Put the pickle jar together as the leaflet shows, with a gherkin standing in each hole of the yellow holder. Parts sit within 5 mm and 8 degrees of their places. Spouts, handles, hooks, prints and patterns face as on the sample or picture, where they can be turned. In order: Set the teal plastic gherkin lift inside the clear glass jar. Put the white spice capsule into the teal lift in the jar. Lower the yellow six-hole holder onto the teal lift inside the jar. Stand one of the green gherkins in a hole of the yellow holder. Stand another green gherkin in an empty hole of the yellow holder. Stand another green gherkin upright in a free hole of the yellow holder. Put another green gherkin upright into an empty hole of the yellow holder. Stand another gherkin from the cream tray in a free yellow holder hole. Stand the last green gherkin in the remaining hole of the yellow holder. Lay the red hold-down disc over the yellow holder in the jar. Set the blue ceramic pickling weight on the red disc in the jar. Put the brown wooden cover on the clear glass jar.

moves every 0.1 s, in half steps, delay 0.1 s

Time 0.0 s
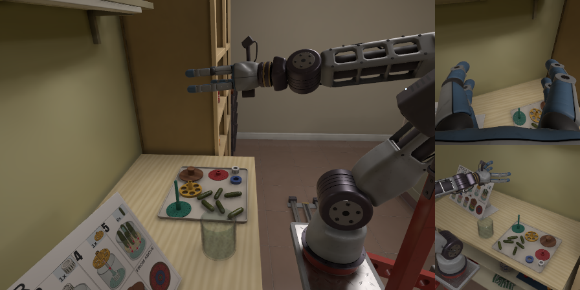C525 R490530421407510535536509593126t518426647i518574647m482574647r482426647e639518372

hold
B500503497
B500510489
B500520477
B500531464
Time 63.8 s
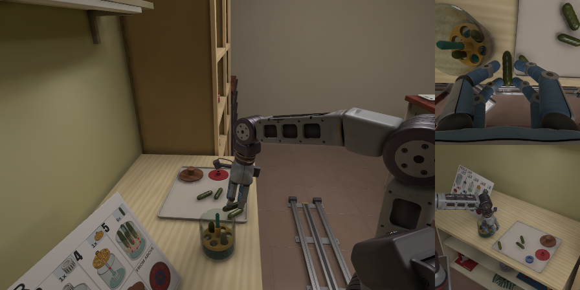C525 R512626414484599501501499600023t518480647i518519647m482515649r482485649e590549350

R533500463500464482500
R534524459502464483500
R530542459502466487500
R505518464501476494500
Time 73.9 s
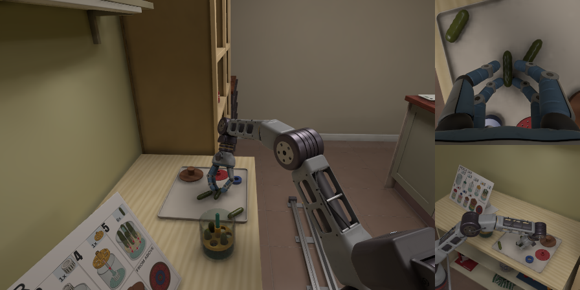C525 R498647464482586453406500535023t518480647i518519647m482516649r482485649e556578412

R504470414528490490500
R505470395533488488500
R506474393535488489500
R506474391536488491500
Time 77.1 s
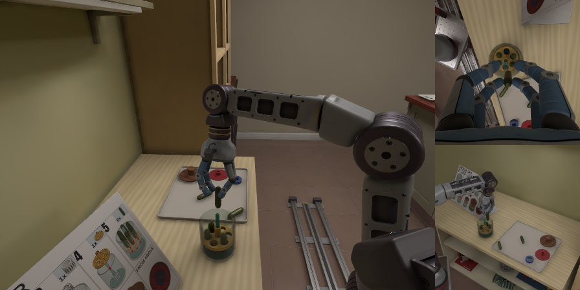C525 R496602396493598479405500531023t518480647i518519647m482515649r482485649e579550357

R484514443503512499500
R487532451503510499500
R492556471
R497574489
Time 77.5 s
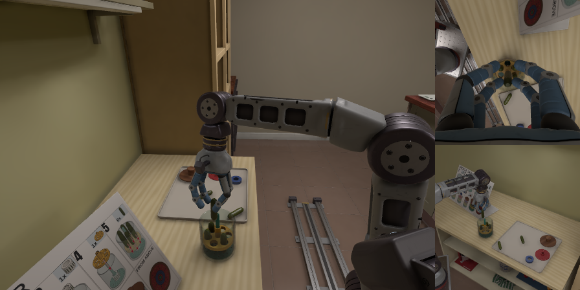C525 R493605384492598482408500539023t518480647i518519647m482515649r482485649e582550353

R497582501
R499574502
R500558500
R500540500
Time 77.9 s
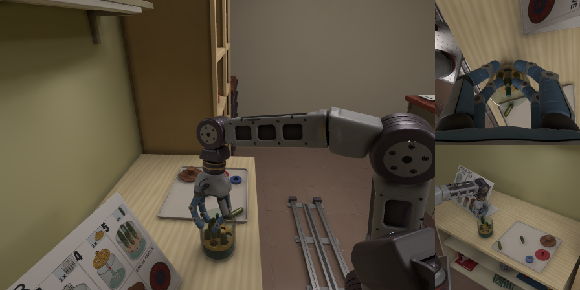C525 R492621383492598482408500540023t518480647i518519647m482515649r482485649e582550353

R500522500
hold
hold
hold
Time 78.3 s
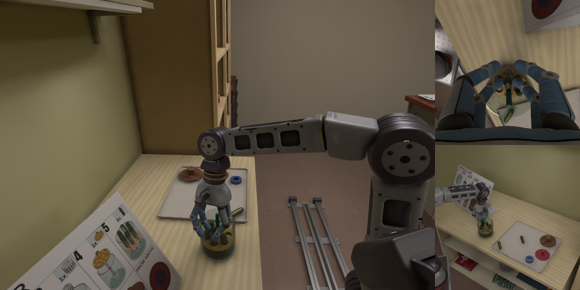C525 R492626383492598482408499540023t518480647i518519647m482515649r482485649e582550353

Rm500503500r500497500
Rm500505500r500495500
Rm500505500r500495500
Rm500502500r500497500
Rm500500499r500500499
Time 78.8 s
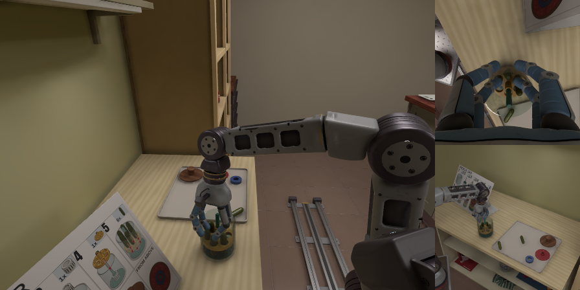C525 R492626383492598482408499540023t518480647i518519647m482520649r482481649e582550353

Rm500499499r500499499
Rm500499499
Rr500500499
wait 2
R500480500
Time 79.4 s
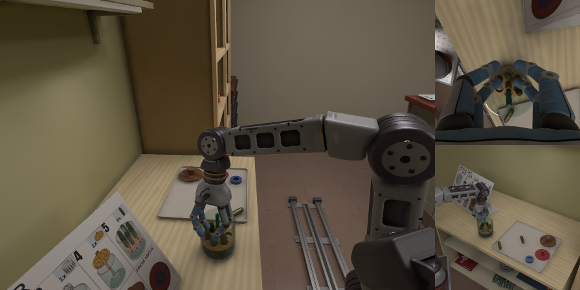C525 R492626383492598482408499540023t518480647i518519647m482518648r482481647e582550353

R500458504497502501500m500501500r500499500
R496436521496506503500m500501499
R490434542495510502500
R482458570492512503500
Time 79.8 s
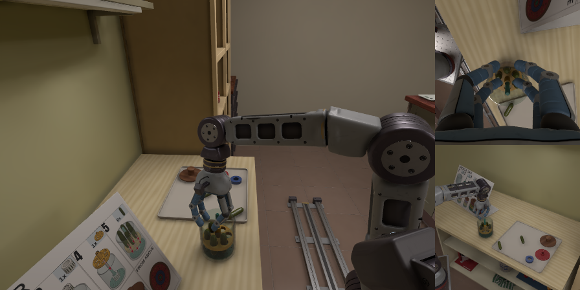C525 R492617386490598481409499542023t518480647i518519647m482519647r482481647e582550353

R477490594491514504500r500500499
R475508606490516506500
R475512606490518506500
R477516605490518506500
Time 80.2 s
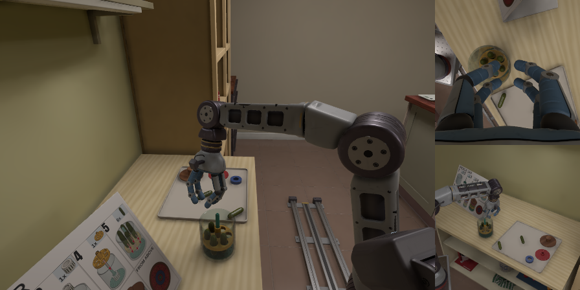C525 R486614407484595475415500553023t518480647i518519647m482519647r482481646e571553364

R482522605492518507500
R487528604492518507500
R493536602492518507500
R496542599491518509500
